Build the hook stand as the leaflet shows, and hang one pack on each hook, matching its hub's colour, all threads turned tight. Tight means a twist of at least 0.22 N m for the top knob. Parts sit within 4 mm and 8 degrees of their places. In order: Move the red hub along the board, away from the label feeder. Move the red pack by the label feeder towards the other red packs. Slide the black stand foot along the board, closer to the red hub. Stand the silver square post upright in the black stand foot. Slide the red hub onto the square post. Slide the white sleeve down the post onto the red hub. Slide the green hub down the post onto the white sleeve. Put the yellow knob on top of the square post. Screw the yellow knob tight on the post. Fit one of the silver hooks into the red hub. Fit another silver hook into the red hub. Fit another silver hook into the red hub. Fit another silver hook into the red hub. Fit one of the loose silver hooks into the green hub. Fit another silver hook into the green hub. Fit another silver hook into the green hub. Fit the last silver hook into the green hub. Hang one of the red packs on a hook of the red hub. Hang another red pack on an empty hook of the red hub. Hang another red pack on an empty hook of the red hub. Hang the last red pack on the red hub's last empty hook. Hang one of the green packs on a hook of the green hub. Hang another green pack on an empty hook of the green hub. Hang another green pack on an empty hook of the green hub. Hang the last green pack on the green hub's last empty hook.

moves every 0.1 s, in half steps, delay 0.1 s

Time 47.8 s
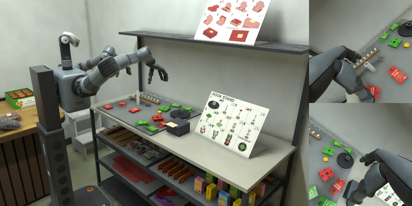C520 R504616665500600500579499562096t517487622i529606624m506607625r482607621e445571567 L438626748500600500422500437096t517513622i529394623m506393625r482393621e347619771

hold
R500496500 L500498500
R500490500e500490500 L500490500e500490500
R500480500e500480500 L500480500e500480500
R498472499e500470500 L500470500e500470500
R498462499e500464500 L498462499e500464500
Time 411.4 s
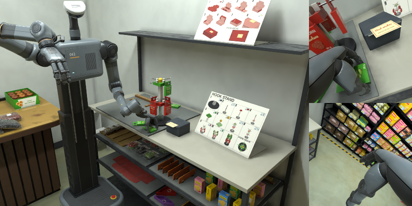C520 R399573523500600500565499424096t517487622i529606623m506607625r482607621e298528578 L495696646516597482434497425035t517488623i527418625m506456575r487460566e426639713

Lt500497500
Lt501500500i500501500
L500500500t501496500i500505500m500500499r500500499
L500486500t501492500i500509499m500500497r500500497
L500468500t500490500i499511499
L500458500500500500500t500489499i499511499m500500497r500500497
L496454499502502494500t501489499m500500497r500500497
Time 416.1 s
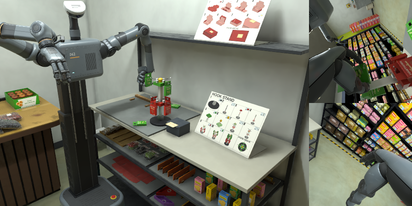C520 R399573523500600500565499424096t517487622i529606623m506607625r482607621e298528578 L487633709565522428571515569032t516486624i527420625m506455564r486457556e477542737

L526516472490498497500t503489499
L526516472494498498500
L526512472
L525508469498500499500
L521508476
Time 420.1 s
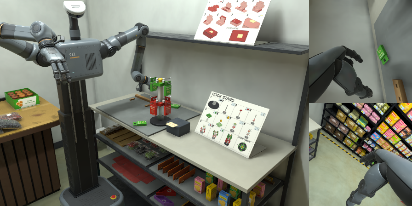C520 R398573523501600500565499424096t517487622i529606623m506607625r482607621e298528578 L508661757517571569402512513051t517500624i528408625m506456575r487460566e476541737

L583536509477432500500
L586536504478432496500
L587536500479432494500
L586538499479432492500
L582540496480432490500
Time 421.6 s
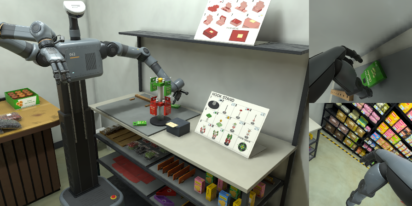C520 R398573524501600500565499424096t517487622i529606623m506607625r482607621e298528578 L543685756467593518465505407051t517500624i528408625m506456575r487460566e478586740

L503500500
L503498500
L502498501
hold
hold
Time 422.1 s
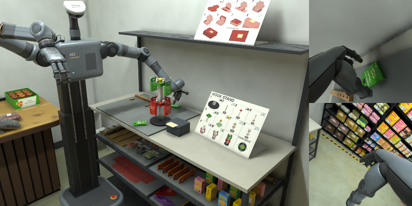C520 R398573523500600500565499424096t517487622i529606623m506607625r482607621e298528578 L543684757467593518465505407051t517500624i528408625m506456575r487460566e478586740

hold
L496516505t500496500i500504500
L494530508
L492538507t500496500
L496536505501500498500t500496500i500504500
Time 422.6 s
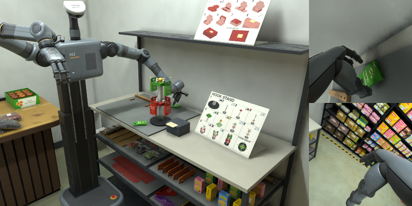C520 R398573523500600500565499424096t517487622i529606623m506607625r482607621e298528578 L542690758467593518465505407046t517496624i527412625m506456575r487460566e478590739

L499532502t500496500i500504500
L500526500i500504500
L498514499t500497500i500504500
Lt500497500i500504500
hold
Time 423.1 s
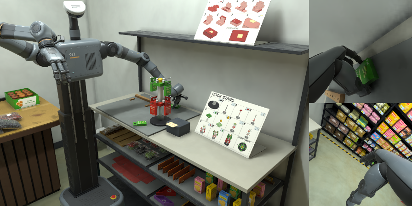C520 R398573523501600500565499424096t517487622i529606623m506607625r482607621e298528578 L542695758468593518465506407040t517492624i527416625m506456575r487460566e477595736

Li500504500
Lt500497500
Li499504500
L498502499i499505500
L498486499t500497500
L500470500t500497500
L500456503t500501500i500501500
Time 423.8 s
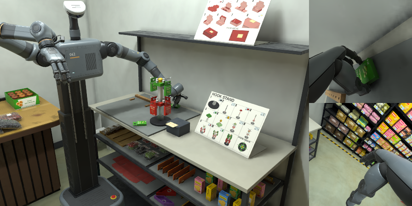C520 R399573523500600500565499424096t517487622i529606623m506607625r482607621e298528578 L542692758468593518465506407035t516490624i527420625m506456575r487460566e477592738

L497450500502506501500t501497500i500504499m500500499
L493438502511526506500t501493500i499508499m500500497r500500497
L485430506518548509500t501489500i499510499
L475432507523562510500m500500497r500500497
L466440505522566507500t500488499i499510499m500500497r500500497
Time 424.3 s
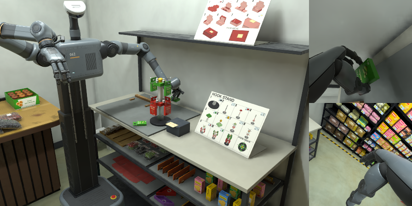C520 R399573523500600500565499424096t517487622i529606623m506607625r482607621e298528578 L540675760472588539437514424033t516488624i526422625m506456572r487460563e477572745

L459448502522568504500t501489499i499511499m500500497r500500497
L453452500520568503500m500500497
L450458497519568502500m500500497r500500497
L446460495517568500500
L440462493516568499500i499511498m500500497r500499497
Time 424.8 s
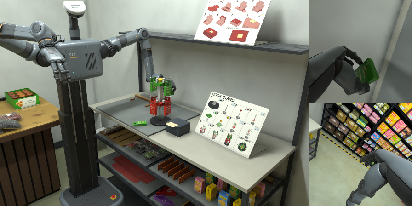C520 R398573523500600500565499424096t517487622i529606623m506607625r482607621e298528578 L528662760505577564405523481033t516488624i526422625m506456567r487460559e476545740

L436464492514570498500
L434466488514570498500m500500497
L430466483514570495500t502489499m500499498r500499499
L425468477515570494500
L420470470513570492500
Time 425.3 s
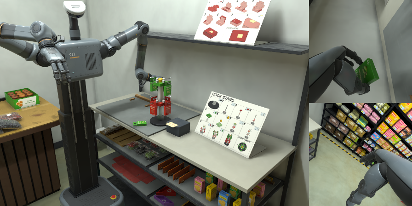C520 R398573523500600500565499424096t517487622i529606623m506607625r482607621e298528578 L511652755548567557414523546033t516488624i526422625m506455564r487458557e477538733

L414472461514568488500
L411474452515566484500
L412478444516560479500
L415484440515552476500
L421488432515542474500
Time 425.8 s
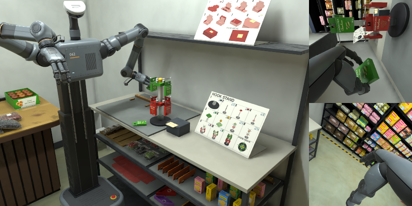C520 R398573523500600500565499424096t517487622i529606623m506607625r482607621e298528578 L488645740581551527457521588033t516488624i526422625m506455564r487458557e474545742

L426492425513536472500
L431494419513528470500
L436498412511522466500
L442500407510516463500
L449502405509510462500
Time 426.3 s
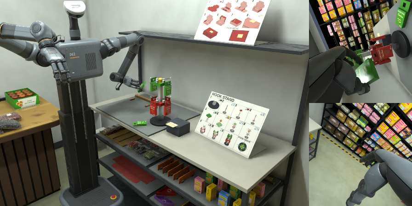C520 R399573523500600500565499424096t517487622i529606623m506607625r482607621e298528578 L469643717597524510485518597033t516488624i526422625m506455564r487458557e465562756

L454502401507504460500
L459504397507500460500
L466504392504494461500
L474502388504490461500e425628494
L482500387505482459500
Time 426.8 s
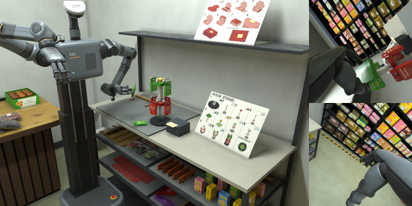C520 R399573524500600500565499424096t517487622i529606623m506607625r482607621e298528578 L458642689598488513489517598033t516488624i526422625m506455564r487458557e447593761

L490498386505478459500
L502492384503472462500
L515486386503466470500
L535474396502460484500
L556462412502456497500
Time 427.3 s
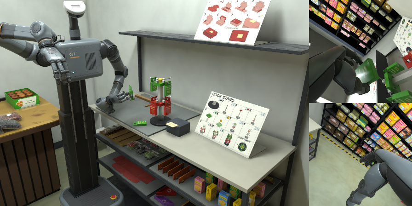C520 R399573523500600500565499424096t517487622i529606623m506607625r482607621e298527578 L460638661582459539466520592033t516488624i526422625m506455564r487458557e433625741

L578462446504456505500
L593468479506462509500t503489499r500499500
L590480510506474509500
L577490527502484507500
L550498527502492504500
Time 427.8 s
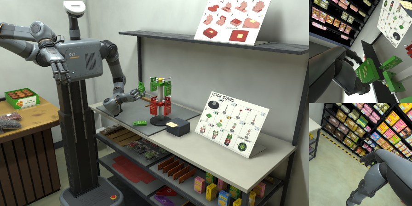C520 R399573523500600500565499424096t517487622i529606623m506607625r482607621e298528578 L481631657569460561439514578033t517488624i526422625m506455564r486457557e433632730

L526500519
hold
L502500501
hold
hold
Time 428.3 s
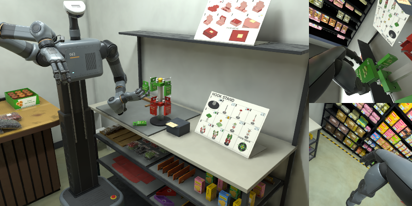C520 R398573523501600500565499424096t517487622i529606623m506607625r482607621e298528578 L484631659568461562438513577033t517488624i526422625m506455564r486457557e434631732

hold
hold
hold
L497500500
hold
hold
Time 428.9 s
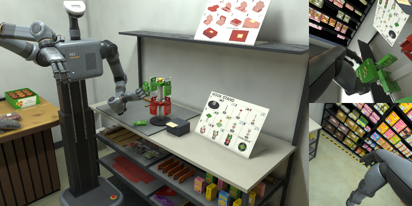C520 R398573523500600500565499424096t517487622i529606623m506607625r482607621e298527578 L484631659568461561438513577033t517488624i526422625m506455564r486457557e434631732

hold
L516500509499498502500
L530500517
L535504523499498502500
L534508528t500489499
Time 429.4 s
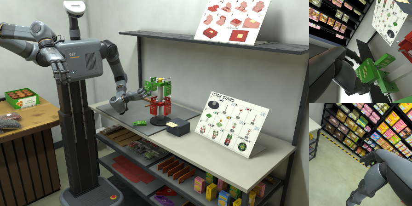C520 R398573523500600500565499424096t517487622i529606623m506607625r482607621e298527578 L489631662568462563437513577033t517488624i526422625m506455564r486457557e435629734

L533508529500498500500
L529506531
L519504529
L508502523
L499500514
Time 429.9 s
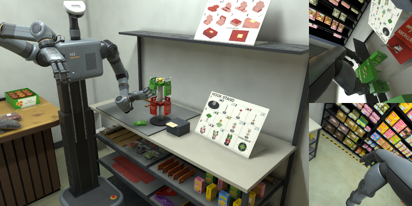C520 R399573523500600500565499424096t517487622i529606623m506607625r482607621e298528578 L495632670567462563436513576033t515488623i526422625m506455564r486457557e437625740

L496500509
hold
hold
hold
Lt503489499
hold
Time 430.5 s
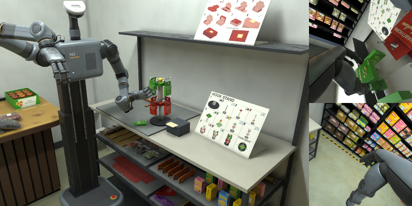C520 R399573523500600500565499424096t517487622i529606623m506607625r482607621e298527578 L494633671567462563436513576033t516488623i526422625m506455564r486457557e436625741

L502500497
L505504494
L506506495
L504508498
L500506500
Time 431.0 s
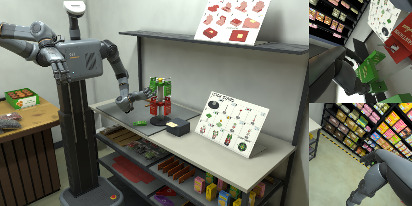C520 R399573523500600500565499424096t517487622i529606623m506607625r482607621e298527578 L495634670567462563436513576033t517488623i526422625m506455564r486457557e437625739

hold
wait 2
L500502500t501492499i499508499
Lt500497500i500503500
L500504500t500501500i500499500
Lt501501500i500499500
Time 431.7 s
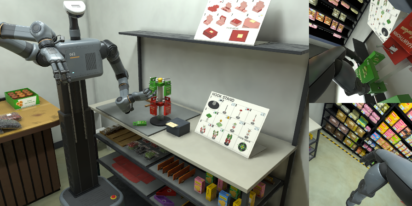C520 R398573523500600500565499424096t517487622i529606623m506607625r482607621e298527578 L495634670567462563436514576034t516489623i526422625m506455564r486457557e436626739

L500504500t501502500i500498500
L498502499t501502500i500498500
L487500488t501505500i501493500m500500502r500501501
L475498477t500510500i501489500m500501505r500501505
L468498469t500508500i501490500m500502507r500503507
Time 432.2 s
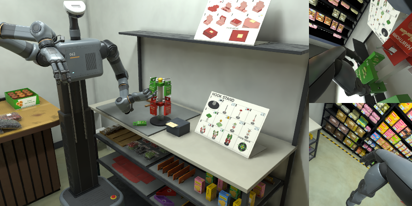C520 R399573524500600500565499424096t517487622i529606623m506607625r482607621e298528578 L493635668567462563436513576041t517493623i527416625m506455565r486458557e435627737

L467498468500502503500m500501507r500502507e497514478
L462500467500510507500t500501500m500500506r500501505
L462506467495520514500r500500503
L476524479490534527500
L490540493486544539500m500500501r500500501
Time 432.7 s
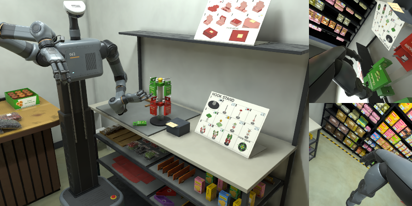C520 R399573523500600500565499424096t517487622i529606623m506607625r482607621e298527578 L484636659577469556444511582051t517500623i528408625m506456574r487460566e434627737

L498554509484544548500
L504562521482540554500
L501566528480536557500
L496568532480530560500
L488568533482522561500
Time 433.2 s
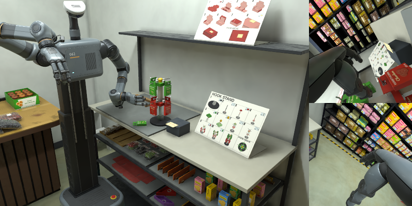C520 R399573524500600500565499424096t517487622i529606623m506607625r482607621e298527578 L485654662595519524474506596051t517500623i528408625m506456575r487460566e441607756

L483566537482518564500
L477566538484514565500
L475566537485508566500e546418512
L478566533488504566500
L483562527491502563500
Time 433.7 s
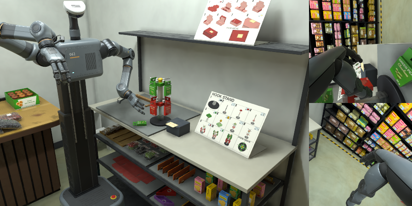C520 R398573524501600500565499424096t517487622i529606623m506607625r482607621e298528578 L479672670573568507483509598051t517500623i528408625m506456575r487460566e449588762

L488550516494500548500
L494534508497498530500
L499516502499500514500
hold
hold
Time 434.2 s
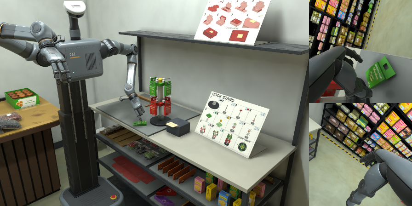C520 R399573523500600500565499424096t517487622i529606623m506607625r482607621e298528578 L475684674542591503480506598051t517500623i528408625m506456575r487460566e454581761

hold
hold
L500516500t500497500i500502500
L502534501t500495500i499504500
L502540501t500495500i500504500
L500540500501500498500t500495500i500504500
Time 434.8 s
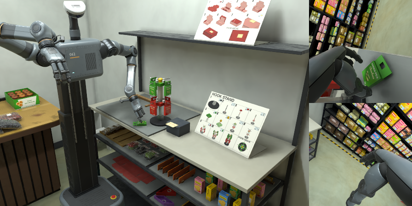C520 R398573523500600500565499424096t517487622i529606623m506607625r482607621e298528578 L476690675542591503480506598046t517496623i527411625m506456575r487460566e452587761

L500534500t500495500i500504500
L500526500t500495500i500504500
L500514500t500496500i500505500
Lt500497500i500505500
L500504500
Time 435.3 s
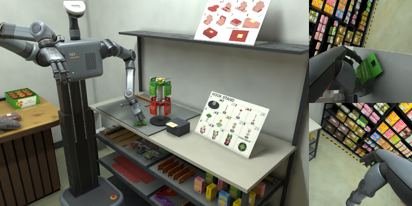C520 R398573523501600500565499424096t517487622i529606623m506607625r482607621e298527578 L476696674543590503480506598039t516492623i527416625m506456575r487460566e450592760

Lt501497500i500505500
Lt501496500
Li500505500
L500500503
L500486503t501496500
L500468500t501496500i500505500e515470504
L501456498t500498500i500502500e522462501
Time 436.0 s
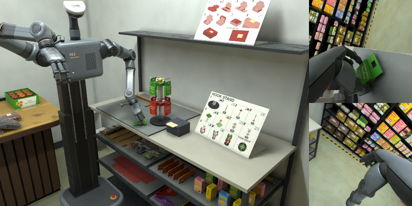C520 R399573523500600500565499424096t517487622i529606623m506607625r482607621e298527578 L476694674543590503480506598035t517489623i527420625m506456575r487460566e451589761

L501452496497498500500t500494500i499506499m500500498r500500498e520458503
L505442474495498504500t500490500i499510499m500500497r500500497
L513434450492498504500
L518434429489496504500t501488499i499511499m500500497r500500497
L523434415489496504500m500500497r500500497
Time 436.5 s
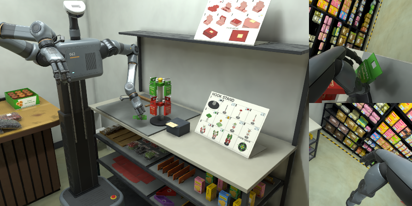C520 R398573524500600499565499424096t517487622i529606623m506607625r482607621e298527578 L477678667541591500478510597033t516488624i526421625m506456572r487460564e458581759

L526436412491496506500t502489499m500500497
L527436413491494506500m500500497r500500497
L529436414491492508500e549506461
L532434414492492511500m500500497r500499497e552504454
L533432415494492515500e553498449
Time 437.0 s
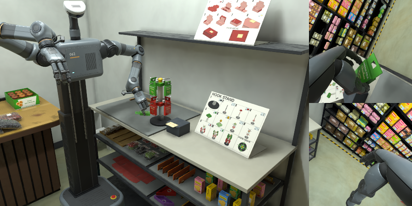C520 R398573523500600499565499424096t517487622i529606623m506607625r482607621e298528578 L485661643535594494472517594032t516487624i526421625m506456567r487460560e471583749

L535430419494492521500m500500497r500499498
L542426424497492525500
L544422431497492528500
L546414442498490533500t502489499m500499499r500499499
L546408455500490537500
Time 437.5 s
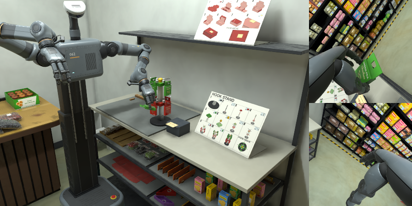C520 R399573523500600499565499424096t517487622i529606623m506607625r482607621e298528578 L495642622514599492461513591032t516487624i526421625m506456564r487458557e484575736

L546402475500492540500
L544398495497494540500
L536396519494494535500
L529400539493494530500
L521408553490496523500
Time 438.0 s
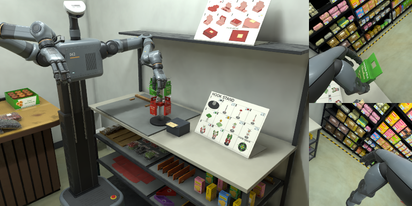C520 R399573523500600500565499424096t517487622i529606623m506607625r482607621e298528578 L506615620481598490453501588033t516487624i526421625m506455564r486458557e482550735

L513412560488498513500e425368517
L508416563486496505500e414394521
L506418562486494502500
L505436546489494504500
L507456528492496504500
